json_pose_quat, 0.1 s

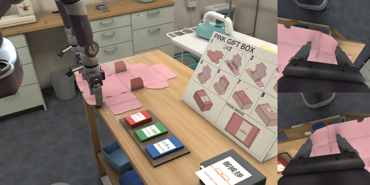R 395 -38 32, 0 4 -100, 9 100 4, 81. L 420 208 35, 0 -3 -100, 9 100 -3, 80. Base. Camera 122 -992 596, 39 78 -50, 87 -48 -7
{"right": {"position": [0.395, -0.038, 0.032], "rotation": [0.001, -0.043, -0.999, -0.018], "gripper": 0.081}, "left": {"position": [0.420, 0.208, 0.035], "rotation": [0.003, 0.045, 0.999, -0.017], "gripper": 0.080}, "base": [0.000, 0.000, 0.000]}

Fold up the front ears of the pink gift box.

{"right": {"position": [0.398, -0.033, 0.044], "rotation": [0.000, -0.044, -0.999, -0.031], "gripper": 0.079}, "left": {"position": [0.419, 0.204, 0.044], "rotation": [0.001, 0.046, 0.999, -0.029], "gripper": 0.078}}
